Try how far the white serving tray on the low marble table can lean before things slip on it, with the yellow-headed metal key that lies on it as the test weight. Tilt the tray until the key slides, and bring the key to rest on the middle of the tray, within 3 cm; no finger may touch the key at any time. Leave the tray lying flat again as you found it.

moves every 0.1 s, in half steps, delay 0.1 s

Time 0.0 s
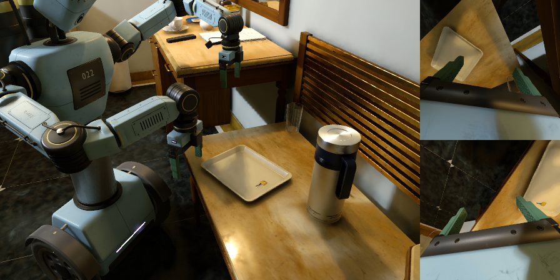C532 R483647442500600501548499588110e419603405 L521625549501600501548499588110e472558605

hold
R500496500 L500496500
R500486500e500486500 L500486500e500486500
R500474500e500472500 L500474500e500472500
R500462500e500462500 L500462500e500462500
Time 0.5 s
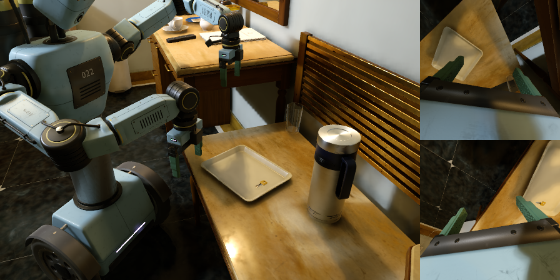C532 R483644442500600501548499588110e419600405 L521621549501600500548499588110e472555605

R500454500e500456500 L500454500e500458500
R500446500e500452500 L500448500e499454499
R500452500e500456500 L500454500e499458499
R500462500e500462500 L500462500e500462500
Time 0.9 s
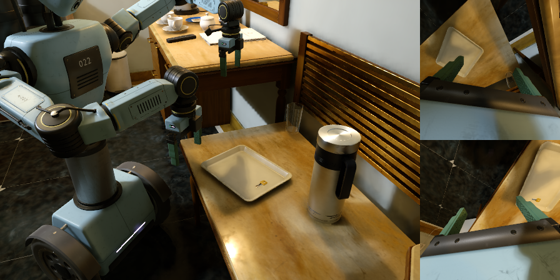C532 R483634442500600501548499588110e419592405 L521612549501600501548499587110e472548605

R500464500e500464500 L500464500e500462500
R500464500e500464500 L500464500e500462500
R500464500e500462500 L500462500e500462500
R500462500e500462500 L500462500e500462500
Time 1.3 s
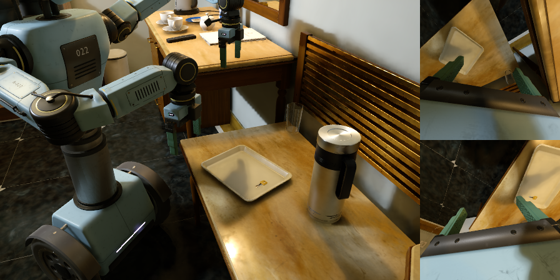C532 R483626442500600501548499588110e419584405 L521604549501600501548499588110e472539605

R500462500e500462500 L500462500e500462500
R500464500e500462500 L500462500e500462500
R500464500e500462500 L500464500e500462500
R500462500e500462500 L500464500e500462500
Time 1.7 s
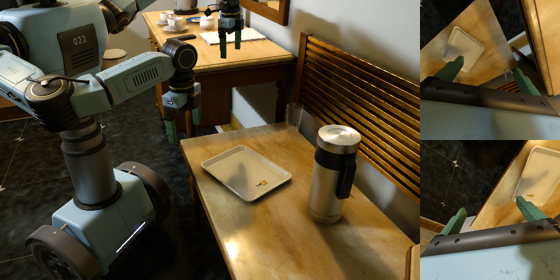C532 R483617442500600501548499588110e419573405 L521594549501600501548499588110e472529605

R500462500e500462500 L500462500e500462500
R500468500e500466500 L500466500e501464501
R500480500e499474501 L500478500e503472500
R500492500
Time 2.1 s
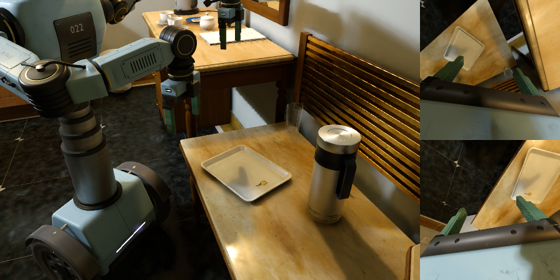C532 R483610442500600501548499588110e419567405 L521587549501600501548499588110e472523605

hold
hold
hold
hold
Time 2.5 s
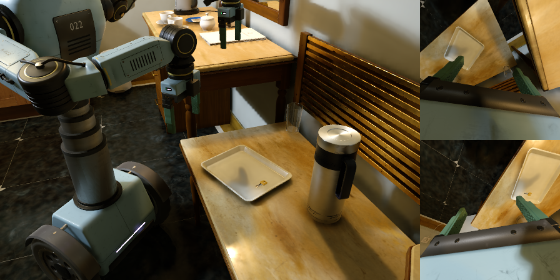C532 R483610442500600501548499588110e419566405 L521587549501600501548499588110e472521605

hold
hold
L500500503500498500500
L502498507499496499500
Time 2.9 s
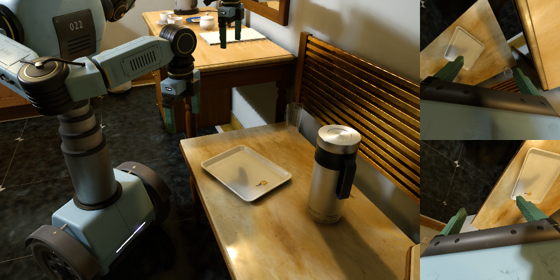C532 R483610442500600501548499588110e419566405 L521587549501600501548499588110e472521605

L503498508497494497500e492498509
L502496510496492499500e489494509
L502494513496492499500e488494511
L504496517494490497500e487500515
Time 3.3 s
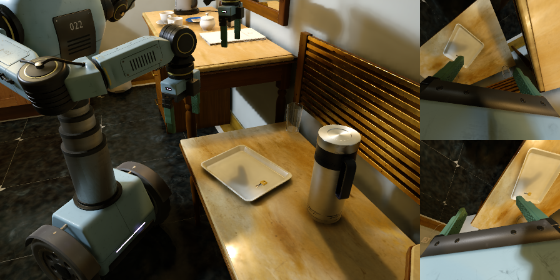C532 R483610442500600501548499588110e419566405 L521587551502600498544501590110e470521607

L502498518494486497500e485504519
L502498518494486497500e484506521
L502498518491484498500e481504521
L501498520490484496500e479506524
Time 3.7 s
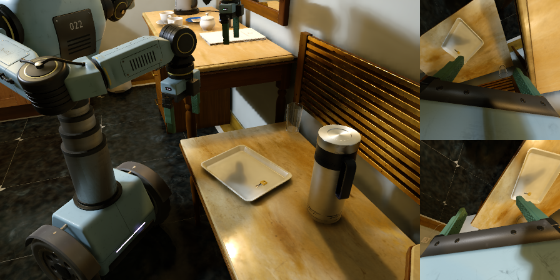C532 R483610442500600501548499588110e419566405 L522586556505600492533506594110e466522612

L501498520489482498500e477508525
L501502517487482499500e479510524
L501504514486480498500e479514524
L499504513486480498500e477518525
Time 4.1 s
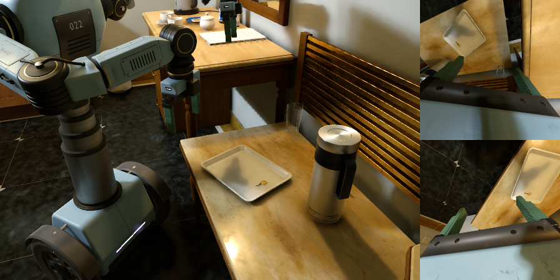C532 R483610442500600501548499588110e419565405 L522586560508599485521513597110e462523616

L498506509484480499500e477520525
L499508504480480501500e483526522
L499510499479482503500
L497512492479482503500
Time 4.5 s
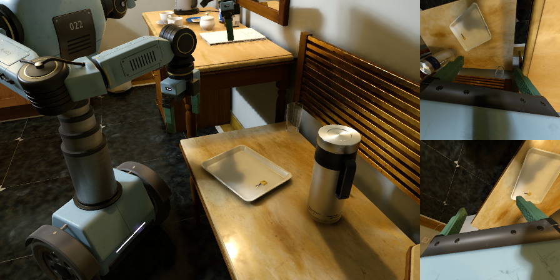C532 R483610442500600501548499588110e419566405 L522588561511595473506527596110e457528622

L495512485479482503500e488532516
L496512478479484503500e494538513
L497512470478486504500e495538512
L497510465476486506500e498538509
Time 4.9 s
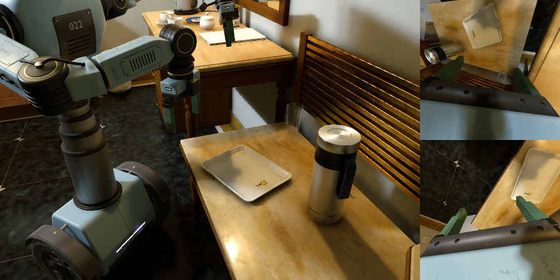C532 R483610442500600501548499588110e419566405 L521590558514590459493542590110e455536626

L496508456475488507500e500536506
L496506448475490507500e507536501
L494502444476492506500e513536498
L492498437478494507500e514532494
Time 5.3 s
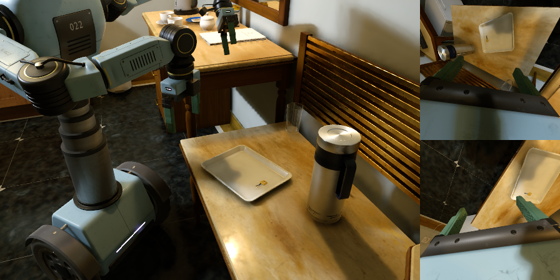C532 R483610442500600501548499588110e419566405 L520592547514581443483558579110e455544627

L489496434478496507500e519528490
L489492431479496508500e520528486
L488486430479498508500e525526484
L486484429481500507500e526524483
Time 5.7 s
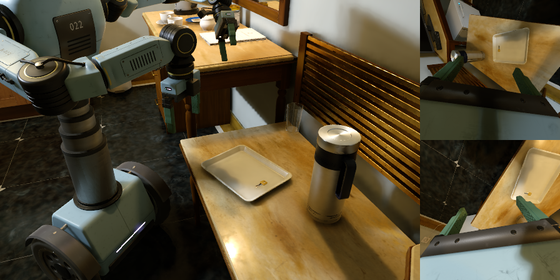C532 R483610442500600501548499588110e419566405 L518591532512572431477569568110e459551625

Re501500499 L483482429483502507500e527506479
L482478430486502506500e531498477
Re500502500 L479470425486502506500e532492473
Re499502499 L476472425488504505500e532488473
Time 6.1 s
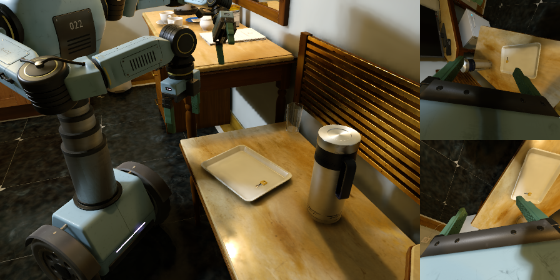C532 R483610442500600501548499588110e419565405 L514586515507562422473577559110e467553619

L478476440490504505500e528488477
Re499500499 L479476449493502505500e523484477
Re499500499 L478476453495502503500e522480479
Re499500499 L479478457495502503500e519476479
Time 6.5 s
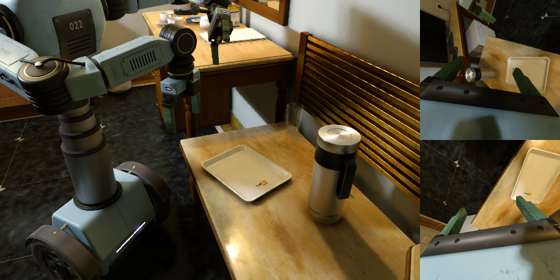C532 R483610442500600501548499588110e419565405 L509581503504558418472579554110e472550613

L482480463497502503500e516476482
L484480467e515472481
L483482471499500501500e512468481
L486482477e508468485
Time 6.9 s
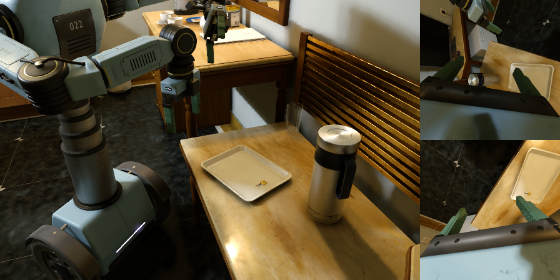C532 R483610442500600501548499588110e419565405 L506577496502556417471579554110e475545610

L490484481e505466488
L492486485503498500500e504470490
L492486488e502470489
L492488491501498501500e501472490
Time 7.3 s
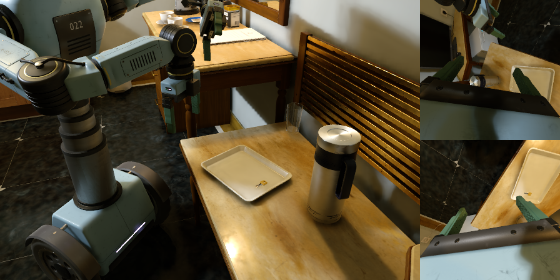C532 R483610442500600501548499588110e419565405 L503573492503557418470579554110e477536606

L495490493500496500500e498474493
L498492496501496499500e497476495
L500490497e497478495
L499492499503498500500e498482496
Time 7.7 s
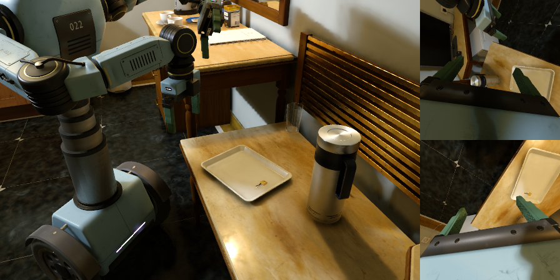C532 R483610442500600501548499588110e419566405 L503571490505557418469579554110e476531605

L501494499e497484500
L500496500501498499500e497486497
Le497490497
L500496500500498500500
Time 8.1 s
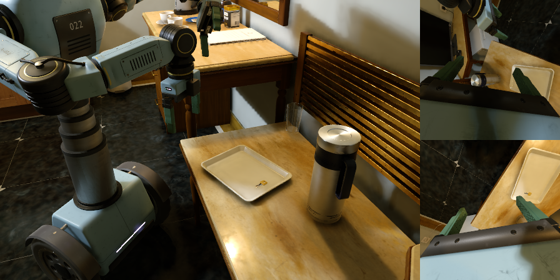C532 R483610442500600501548499588110e419565405 L503570490506558419469578554110e476528605

hold
hold
L501506499500500500460
L515524492506496500460e512504487
